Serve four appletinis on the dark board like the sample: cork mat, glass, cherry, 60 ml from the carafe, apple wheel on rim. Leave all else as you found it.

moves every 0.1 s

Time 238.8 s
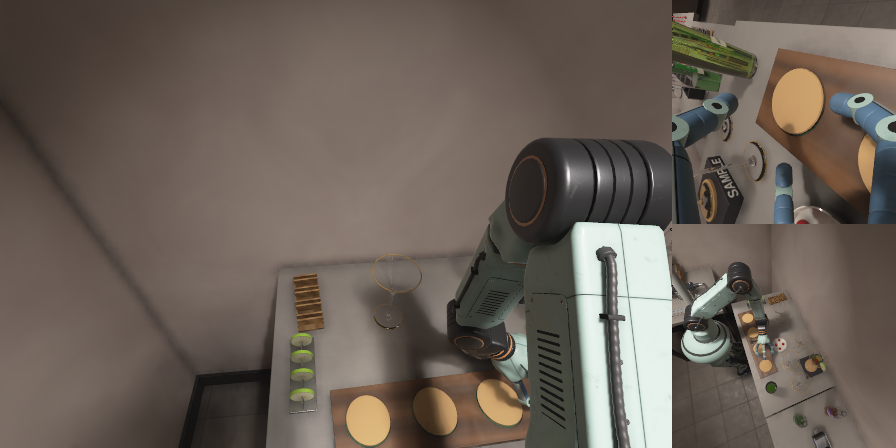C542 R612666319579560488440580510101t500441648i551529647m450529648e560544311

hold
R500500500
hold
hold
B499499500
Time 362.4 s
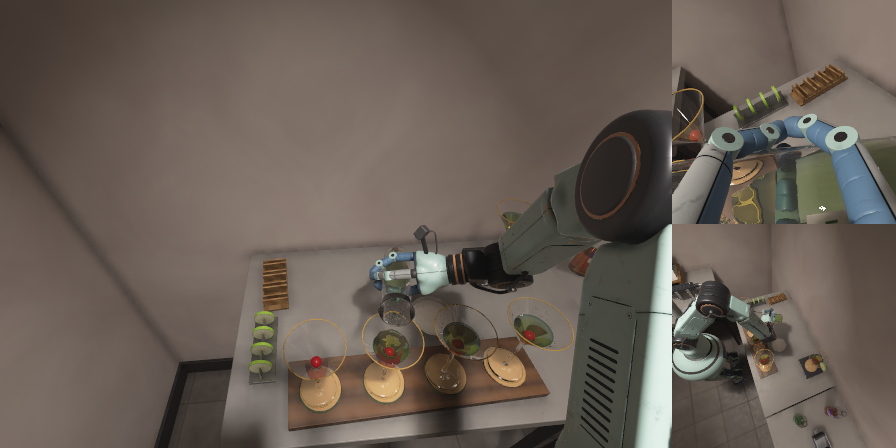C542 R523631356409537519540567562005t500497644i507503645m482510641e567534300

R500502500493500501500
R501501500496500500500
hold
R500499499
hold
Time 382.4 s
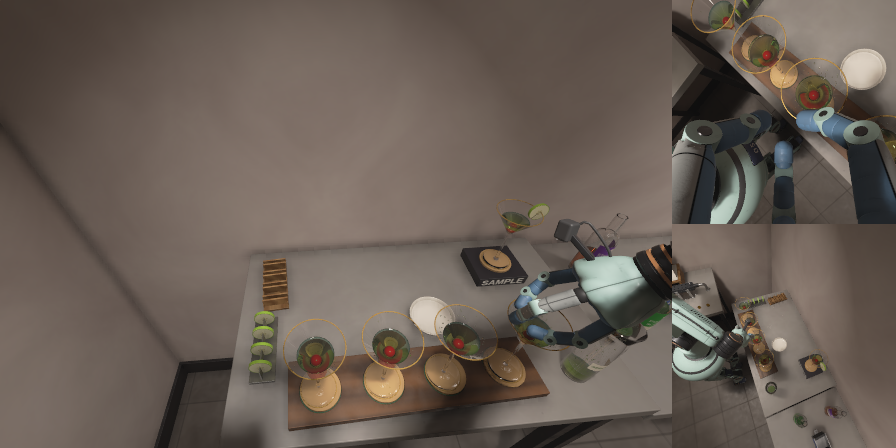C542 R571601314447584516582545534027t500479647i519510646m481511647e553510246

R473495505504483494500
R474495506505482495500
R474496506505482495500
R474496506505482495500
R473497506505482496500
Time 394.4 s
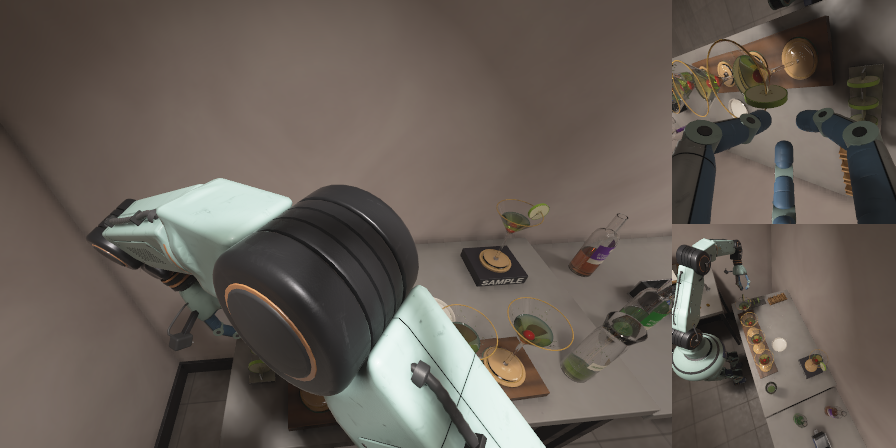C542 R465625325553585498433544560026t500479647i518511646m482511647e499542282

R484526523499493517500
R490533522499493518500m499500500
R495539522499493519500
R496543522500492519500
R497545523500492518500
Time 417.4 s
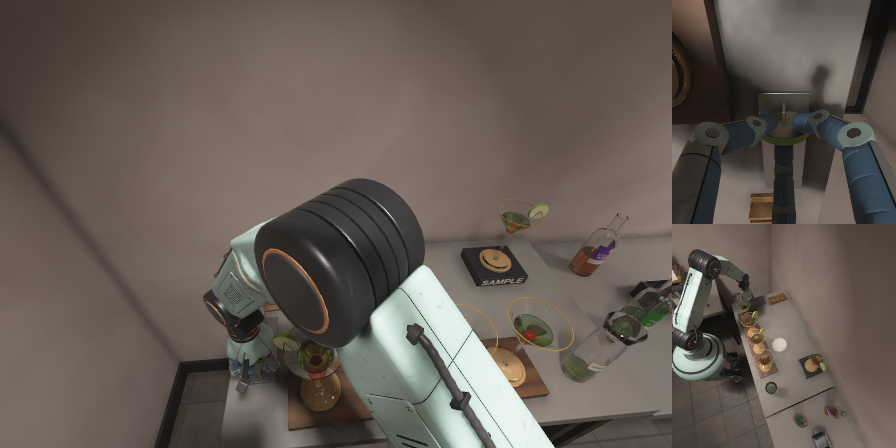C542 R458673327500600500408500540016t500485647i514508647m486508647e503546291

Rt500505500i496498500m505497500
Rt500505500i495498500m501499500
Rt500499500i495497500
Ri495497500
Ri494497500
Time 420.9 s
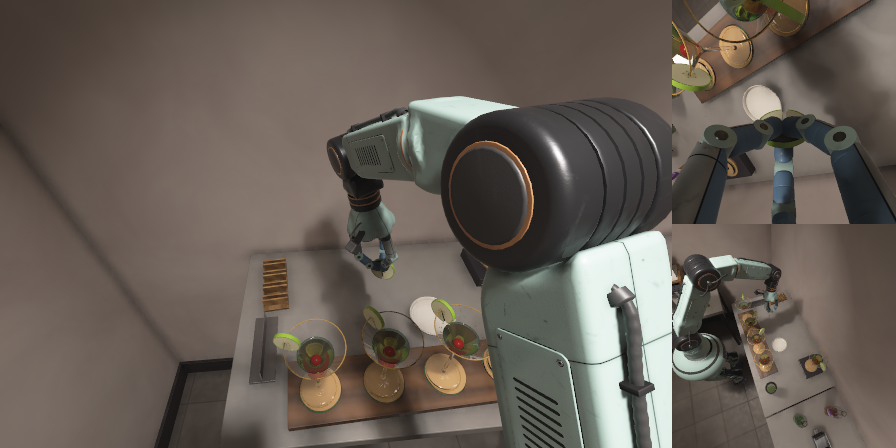C542 R528623358526595484445528579004t500491646i506502645m488507647e538529294

R550489488498511492500
R548489486498512492500
R548489485497513492500
R549491485497514491500
R551494487497515490500
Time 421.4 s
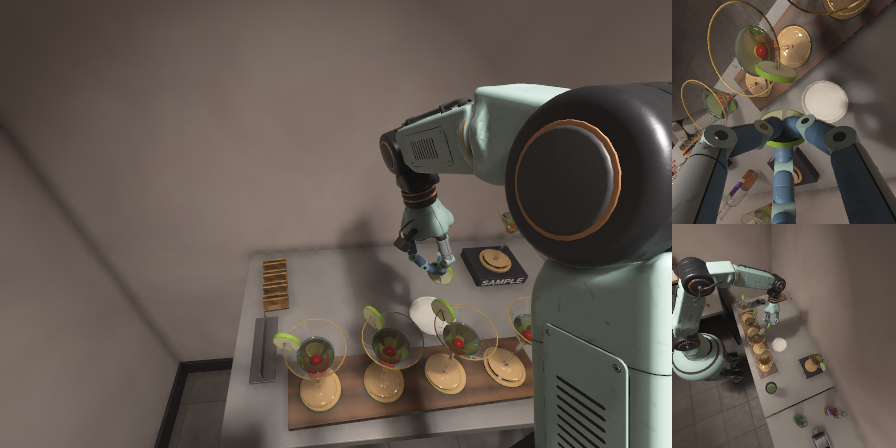C542 R555617351535590473470538587004t500491646i506502645m488507647e547526290

R552500491497515491500
R551506496497513492500
R546511500498510493500
R540514502499508494500i493501498m510493495
R530512502499506496500
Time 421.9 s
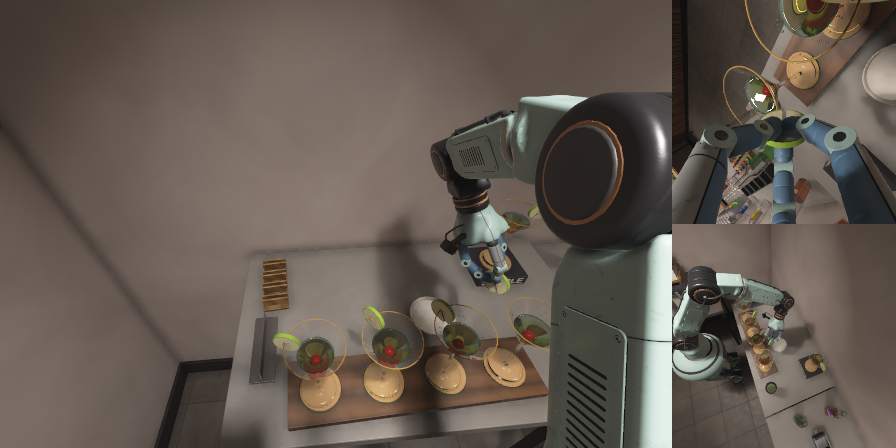C542 R581621348539584461495544590004t500491646i506502645m488507647e555529296

R520508501500503497500
R509504501500501498500i493497496m510495495
hold
hold
Ri493498496
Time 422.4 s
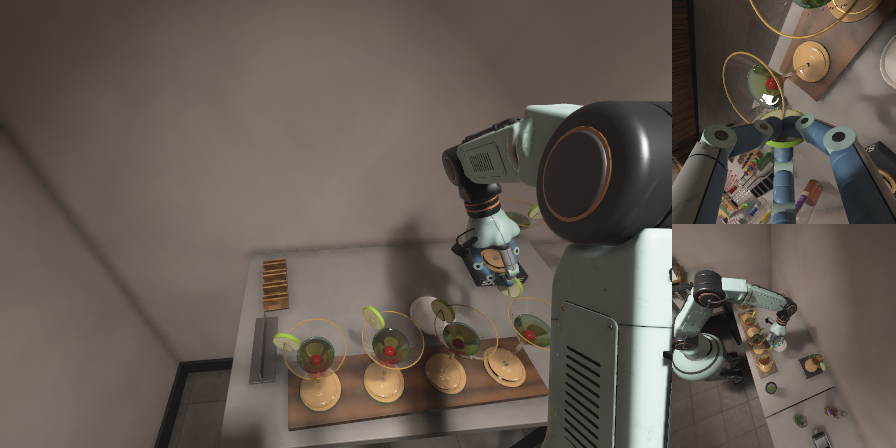C542 R587623349540582459500545590004t500491646i506501646m488507647e557531298

R500501500
R501504499499500499500m510494495
R503507497498501498500
R503507497
R503507497499501499500
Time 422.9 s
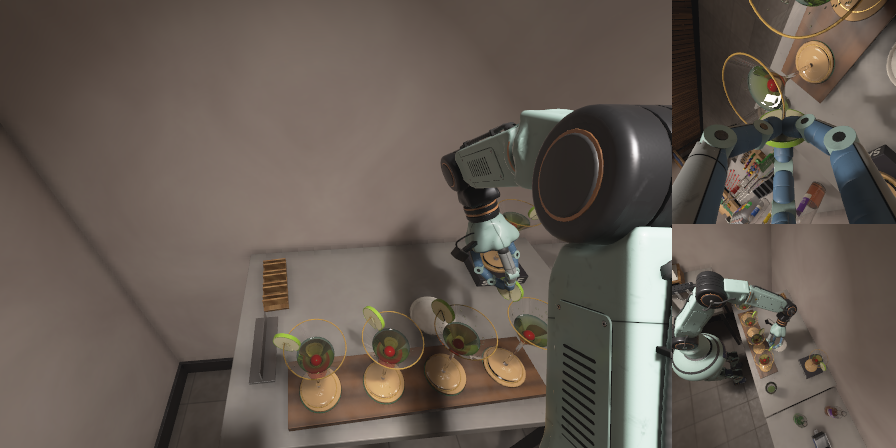C542 R588625348541581458501546589004t500491646i506501645m488507647e557532300

R502507496i493499497
R502507496
R503508495
R504510494
R504510495
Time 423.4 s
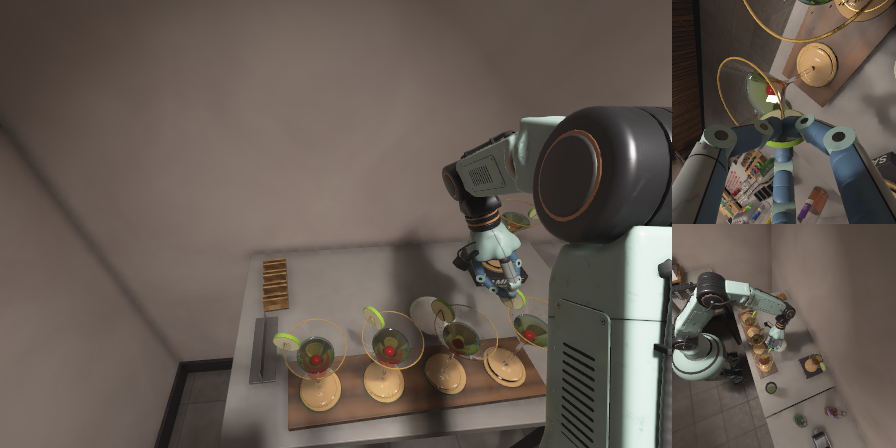C542 R589630345541580457502547588004t500491645i506501645m488507647e558533300

R503509495t500503498i494499497m507495496
R502505497t500501500i498500499m503498499
Rt500499500i501501500m499501500
Rt500497500i503502500m498502500
Rt500495500i505503500m496503499
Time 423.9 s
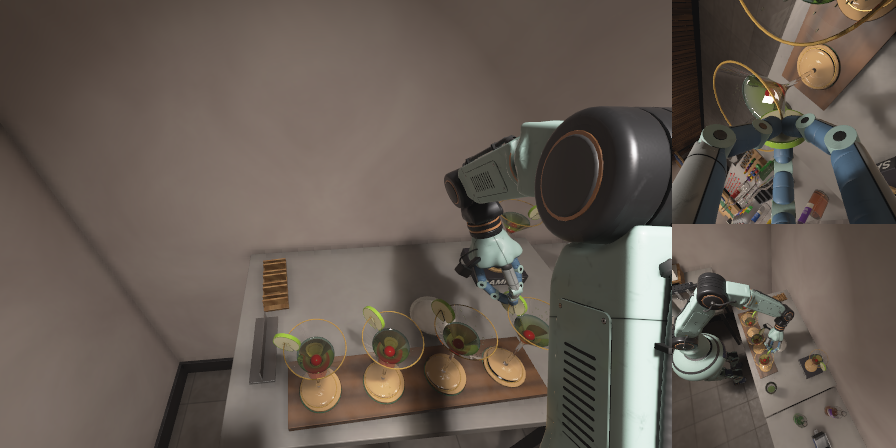C542 R590632344541580457502547588007t500489646i508502645m486508648e558533300

Rt500489501i512509501m493505499
Rt500491501i510508501m495503500
Rm498501500
Ri502502501
hold
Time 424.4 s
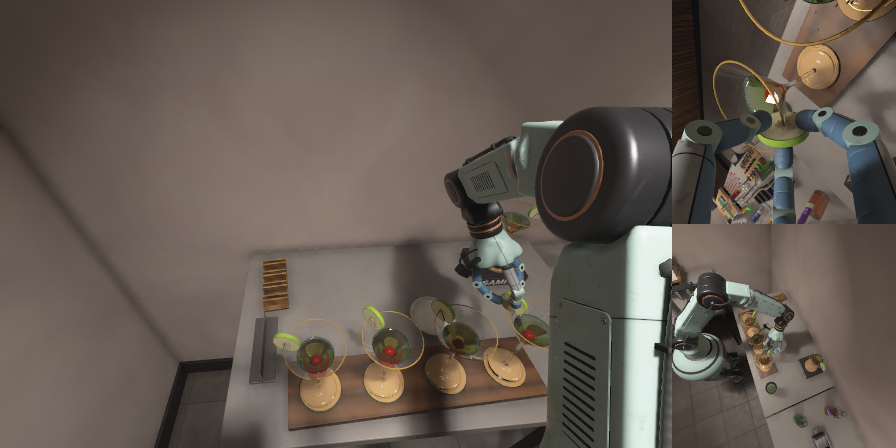C542 R590632344541580457502547588027t500479646i518510646m481511647e558533300

hold
R497494504m501500500
R495487508t500494500i505504500m495503500
R493481511t500483500i515509500m486508500
R494478513
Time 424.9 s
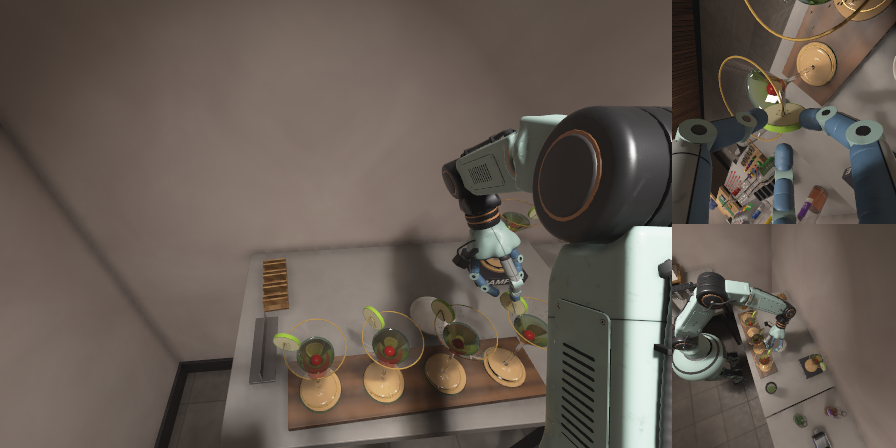C542 R588627347541580457502547589039t500472647i523514647m476514647e557533300

R502477516
R512477518
R519473522
R522469525
R521471524500500499500
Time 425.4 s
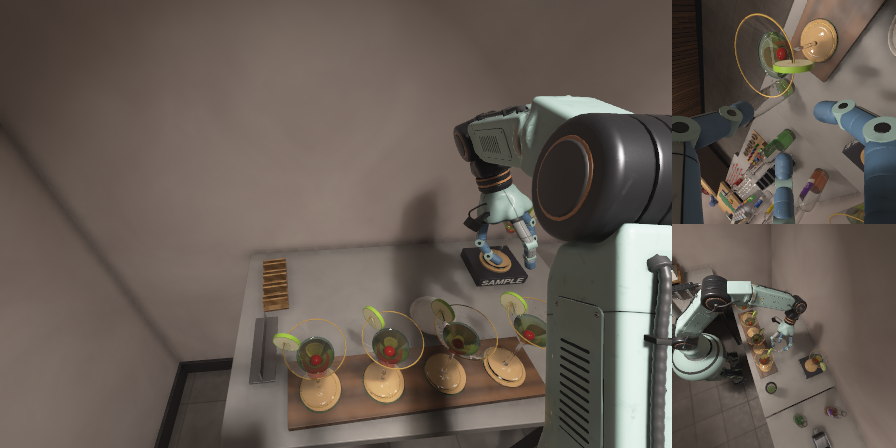C542 R594612358541581457502547589060t500462647i533519647m467519647e560536303

R517476520
R513482515
R509488509
R504494504
hold
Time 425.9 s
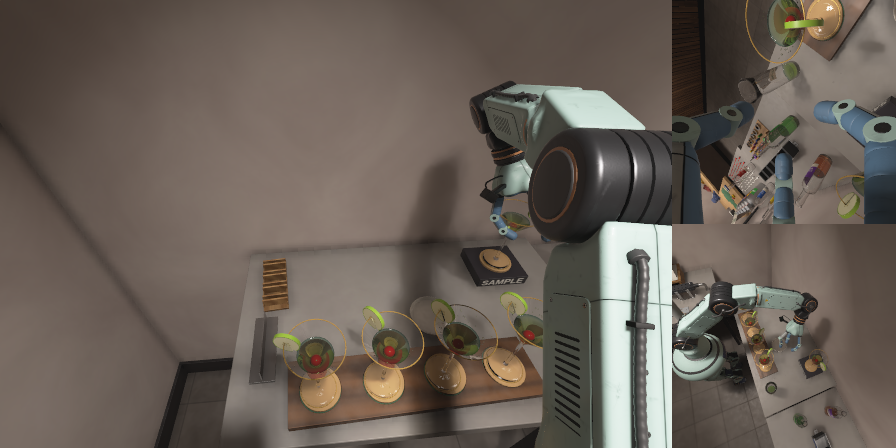C542 R600604365541580457502547588060t500462647i533519647m467519647e562540308

hold
hold
hold
hold
hold
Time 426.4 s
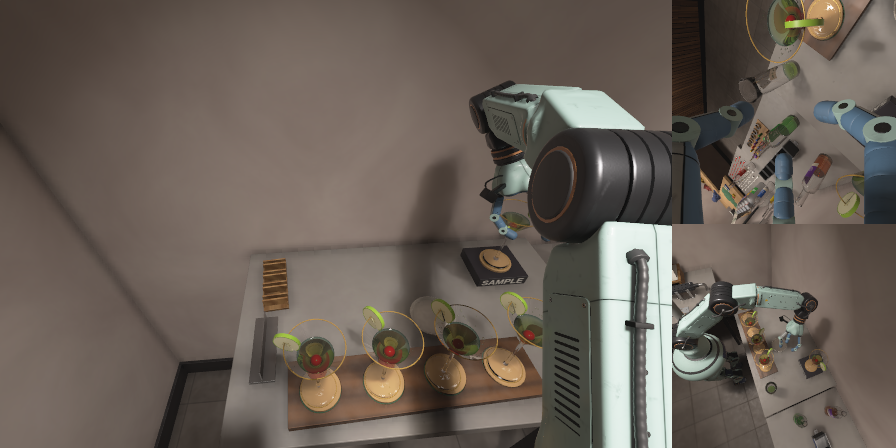C542 R600604365542580457502546589060t500462647i533519647m467519647e562540308

hold
hold
hold
hold
hold
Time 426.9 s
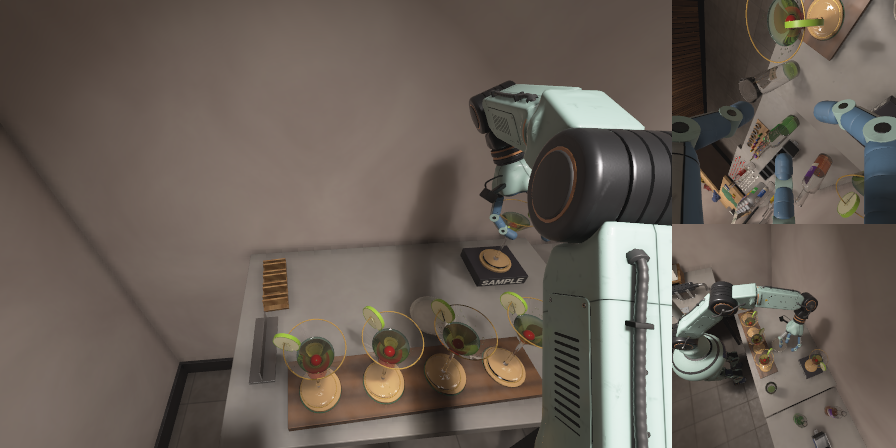C542 R600604365542580457502546589060t500462647i533519647m467519647e562540308

hold
hold
hold
hold
hold
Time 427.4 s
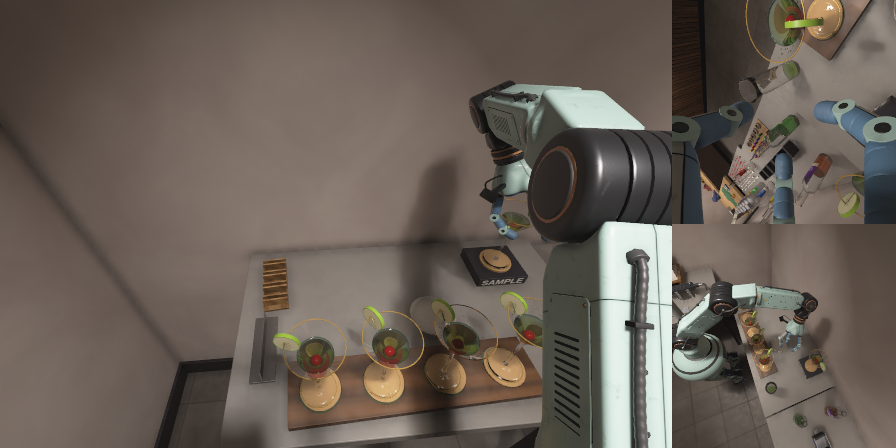C542 R600604365542580457502546589060t500462647i533519647m467519647e562540308

done
